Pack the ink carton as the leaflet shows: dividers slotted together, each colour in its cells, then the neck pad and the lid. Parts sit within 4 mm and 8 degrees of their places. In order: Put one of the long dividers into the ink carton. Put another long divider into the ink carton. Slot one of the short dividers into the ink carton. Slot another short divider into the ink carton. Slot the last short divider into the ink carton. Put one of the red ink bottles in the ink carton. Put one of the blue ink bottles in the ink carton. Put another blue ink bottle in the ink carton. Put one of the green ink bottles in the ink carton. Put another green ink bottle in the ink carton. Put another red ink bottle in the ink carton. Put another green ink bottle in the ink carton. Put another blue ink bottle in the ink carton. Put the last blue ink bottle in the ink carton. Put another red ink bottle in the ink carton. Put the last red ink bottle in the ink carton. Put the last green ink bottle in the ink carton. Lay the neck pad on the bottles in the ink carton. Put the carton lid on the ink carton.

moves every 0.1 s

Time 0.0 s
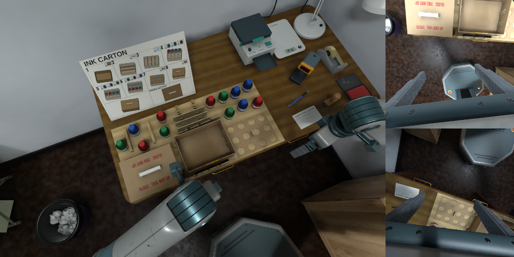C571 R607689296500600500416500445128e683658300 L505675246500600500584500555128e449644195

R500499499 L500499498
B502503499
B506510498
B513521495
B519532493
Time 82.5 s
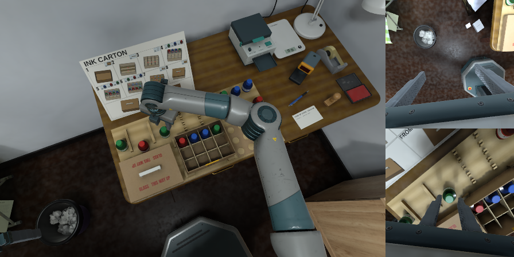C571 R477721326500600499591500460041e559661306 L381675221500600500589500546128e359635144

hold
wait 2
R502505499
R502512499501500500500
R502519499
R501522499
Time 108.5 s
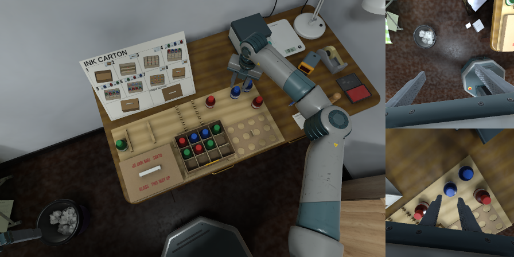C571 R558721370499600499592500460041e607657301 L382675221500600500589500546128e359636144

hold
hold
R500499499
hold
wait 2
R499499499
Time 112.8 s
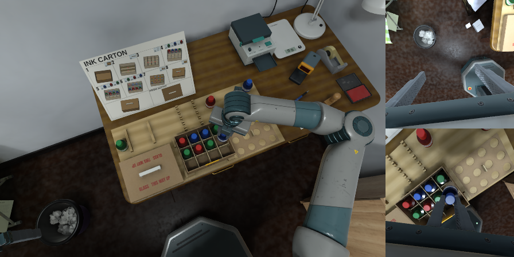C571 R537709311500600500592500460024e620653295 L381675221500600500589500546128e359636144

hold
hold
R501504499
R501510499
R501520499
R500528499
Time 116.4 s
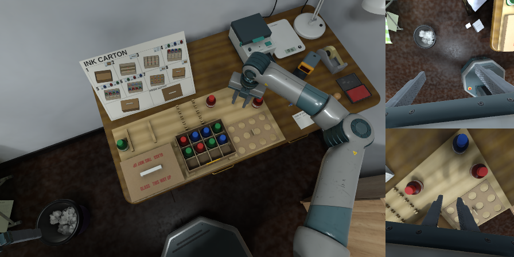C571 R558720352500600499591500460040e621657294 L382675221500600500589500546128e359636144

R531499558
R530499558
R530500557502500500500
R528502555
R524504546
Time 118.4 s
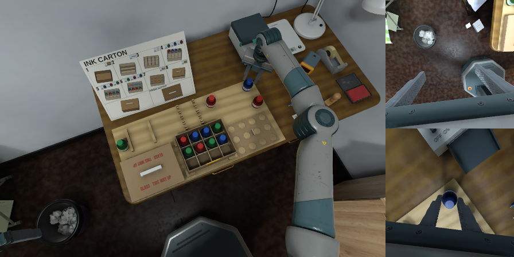C571 R575730384500600500591500460040e600660302 L382675221500600500589500546128e359636144

hold
hold
R500499498500500500460
hold
hold
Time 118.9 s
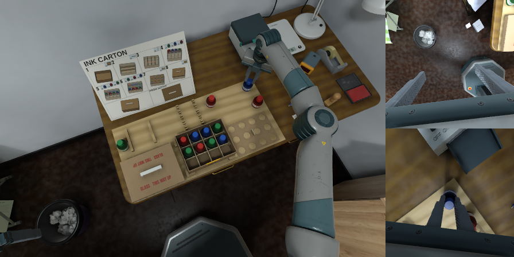C571 R575731384500600500591500460024e600661302 L382675221500600500589500546128e359636144

hold
R500497499
R500486499
R500472498
R498457496
R495450491
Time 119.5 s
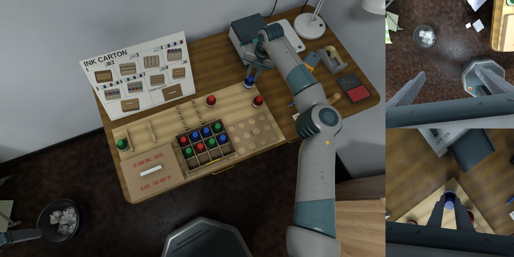C571 R575722384500600500591500460024e601657302 L382675221500600500589500546128e359636144

R489450483
R482456473
R474469461
R467480451e525495492
R463491445e522500492
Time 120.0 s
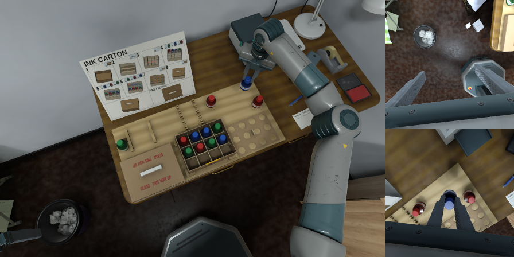C571 R565708370501600501591500460024e610651299 L382675221500600500589500546128e359636144

R461496442e516501494
R460499442e511503495
R460500442
R460500442
R460500442
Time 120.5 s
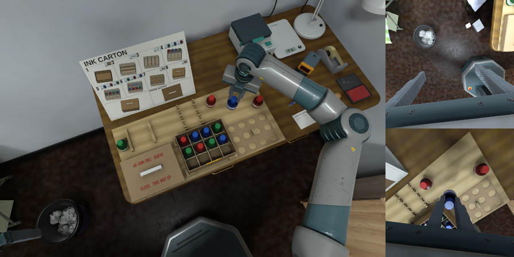C571 R548707347500600501591500460024e616652297 L382675221500600500589500546128e359636144

R460500441
R460501441
R460501442
R460500442
R460500442e475499510
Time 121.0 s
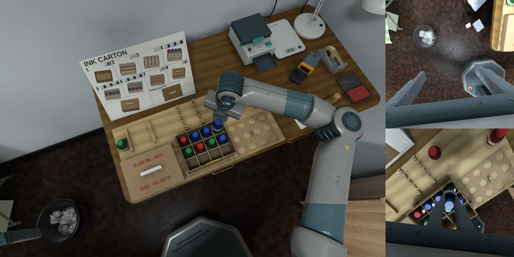C571 R533708325500600501591500460024e613653298 L382675221500600500589500546128e359636144

R460500442
R460500442
R460500442
R461501443
R462502445
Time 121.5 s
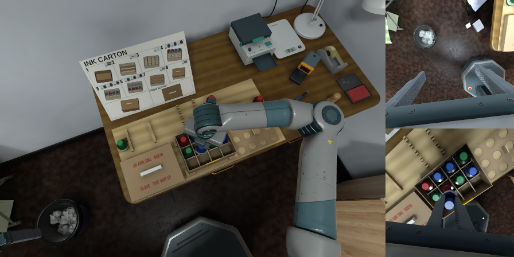C571 R516708301500600501591500460024e600653303 L381675221500600500589500546128e359636144

R468503454
R476503464
R487502479
R495500489
hold
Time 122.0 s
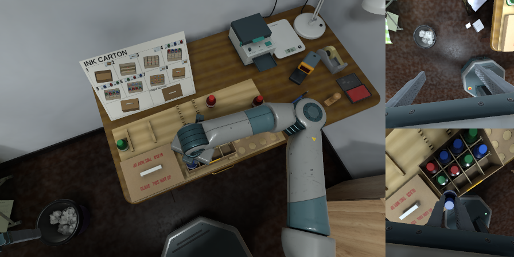C571 R506709287500600500591500460024e588654305 L381675221500600500589500546128e359636144

hold
hold
R501504502
R502509503500499500500
R503518503e502508499
R502525502e502512499
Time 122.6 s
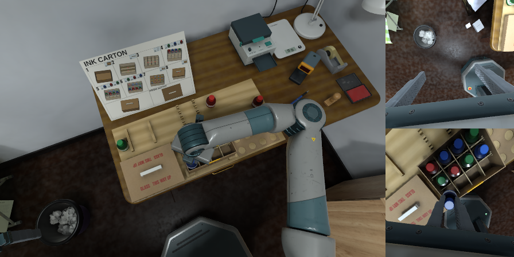C571 R506712288500600500592500460024e589655305 L381675221500600500589500546128e359636144

R501533500e503516499
R500539499
R500535499
R501529499
R500521499
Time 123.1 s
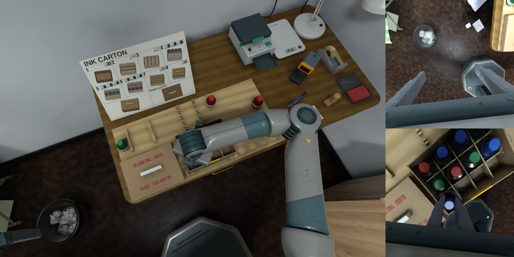C571 R507725289501600500592499460024e589663305 L381675221500600500589500546128e359636144

R500514499500500501514
R500508499500500500504
hold
hold
hold
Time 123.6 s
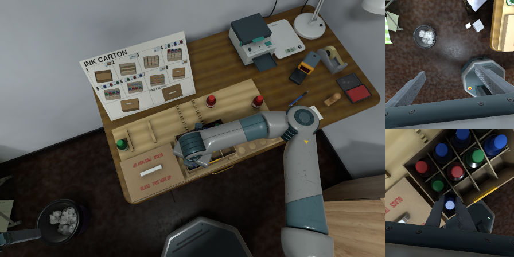C571 R506731288501600500592499460028e589665304 L381675221500600500589500546128e359636144

hold
R502485500
R503473503500500501505
R507467518500497501500
R512473535500494500500
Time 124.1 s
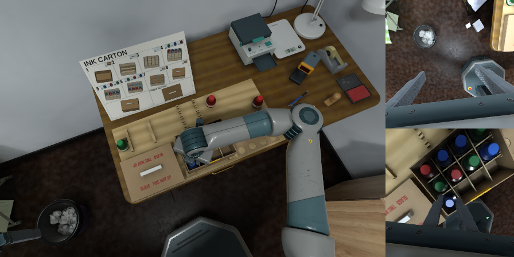C571 R507723292500600500592500462033e591662305 L381675220500600500589500546128e359636144

R517483552500492500500
R520492561500491500500
R522496566500490500500
R522498567501489500504
R522498568501489500500
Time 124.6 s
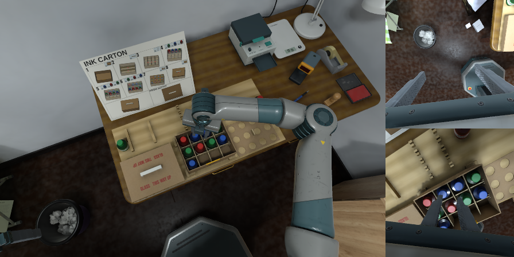C571 R516720318500600499597500476037e598659303 L381675221500600500589500546128e359636144

R522499567501490500500e504496499
R522499568501490500500e498494501
R522499568502490500504
R521500567502489500500
R520502565502490500500
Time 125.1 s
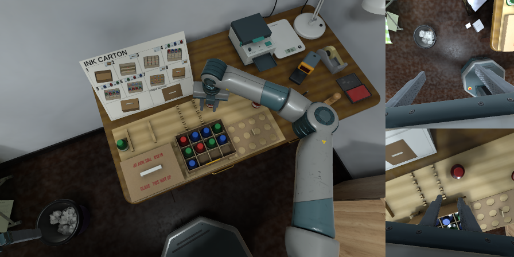C571 R525720346500600499600500491041e598657303 L381675221500600500589500546128e359636144

R517503555501491500500
R514504543501493500500
R508503525
R504501511502498500500
hold
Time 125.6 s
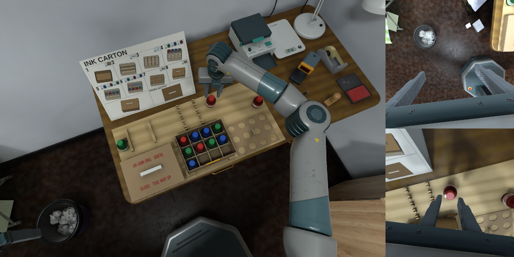C571 R529721360500600499600500498041e593657304 L381675221500600500589500546128e359636144

hold
R501505501
R502512502
R502520502
R501522501
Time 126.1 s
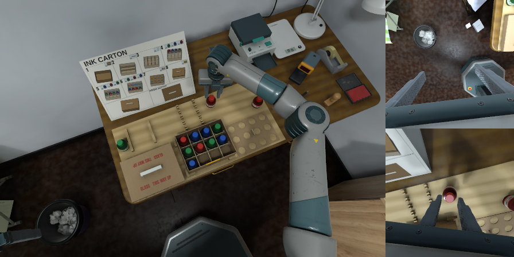C571 R529725361500600500600500498041e593658304 L381675221500600500589500546128e359636144

R501521500
R500516499
R500510499
hold
hold
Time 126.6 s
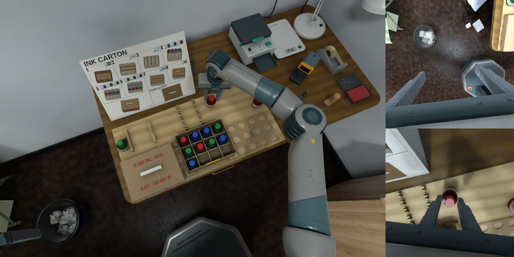C571 R529731361500600500600500498041e593662304 L381675221500600500589500546128e359636144

R501499499500500500460
hold
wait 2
R501497499
R500486499
R500472499
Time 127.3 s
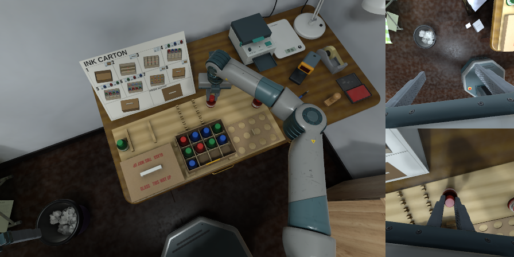C571 R529731361500600500600500498024e593661304 L382675221500600500589500546128e359636144

R500458496
R499451491500499500500
R498451480500497500500
R496456469500495500500
R494468454500492500500
